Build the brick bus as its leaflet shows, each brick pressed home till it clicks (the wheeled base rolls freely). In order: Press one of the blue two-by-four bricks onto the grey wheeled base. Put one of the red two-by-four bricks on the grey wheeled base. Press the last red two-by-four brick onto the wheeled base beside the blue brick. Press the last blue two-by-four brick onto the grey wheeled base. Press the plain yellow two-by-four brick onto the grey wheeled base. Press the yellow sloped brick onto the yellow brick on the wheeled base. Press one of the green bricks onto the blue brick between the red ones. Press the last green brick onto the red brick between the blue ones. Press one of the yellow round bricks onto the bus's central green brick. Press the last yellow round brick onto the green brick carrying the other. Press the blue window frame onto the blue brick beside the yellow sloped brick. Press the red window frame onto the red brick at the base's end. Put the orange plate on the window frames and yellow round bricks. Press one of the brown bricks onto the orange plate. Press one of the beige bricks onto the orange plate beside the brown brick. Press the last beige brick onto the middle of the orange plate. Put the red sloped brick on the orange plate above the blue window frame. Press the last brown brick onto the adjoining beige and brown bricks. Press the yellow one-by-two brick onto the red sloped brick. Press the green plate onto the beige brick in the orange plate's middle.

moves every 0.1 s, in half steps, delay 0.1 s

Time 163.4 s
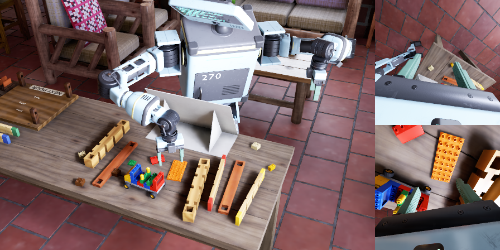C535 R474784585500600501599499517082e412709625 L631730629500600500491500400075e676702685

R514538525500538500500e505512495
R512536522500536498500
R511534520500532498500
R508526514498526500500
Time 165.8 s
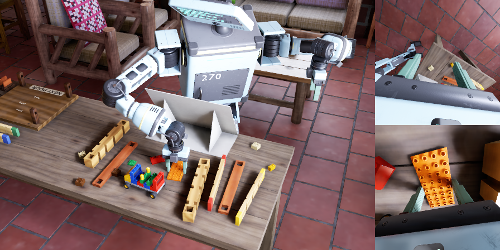C535 R479804593500600500597500474063e416718623 L631730629500600500491500400075e676702685

R496476497500492500500
R495466495500486500500
R491456492500478500500e491472505
R488452490502470502500
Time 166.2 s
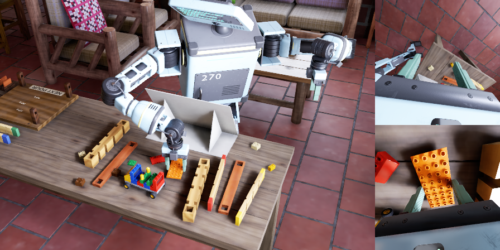C535 R478799592500600500598500480063e415716624 L631730629500600500491500400075e676702685

R486450487502466502500
R484450487502464500500
R484450485500462500500
R484450487500462502500
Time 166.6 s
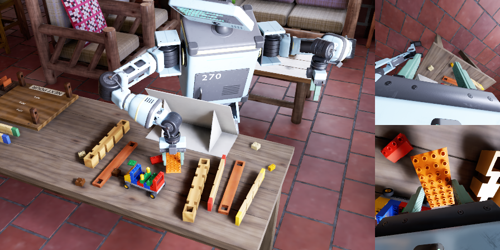C535 R475789590500600500600500504063e412710625 L631730629500600500491500400075e676702685

R482454485500462502500
R479458482502462500500
R473466477502462500500
R468474472500464500500
